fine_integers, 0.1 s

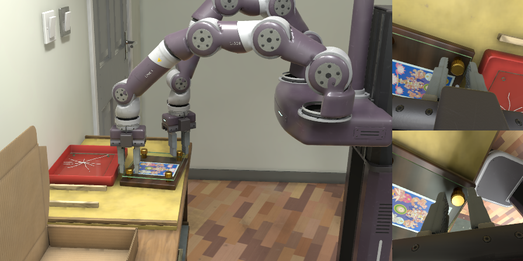R 439 -80 61, -1 -1 -100, -86 -52 1, 31. L 571 68 61, -1 1 -100, 100 2 -1, 31. Base. Camera 347 1361 613, 3 -95 -32, -100 -3 1
43863,-8012,6096,27261,-15377,-105,3150,57096,6804,6093,-21908,-22326,-12,3092,0,0,0

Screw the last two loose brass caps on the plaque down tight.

43854,-8022,6011,29244,-11327,-164,3149,57092,6813,6093,-18473,-25232,29,3092,6,-18,1
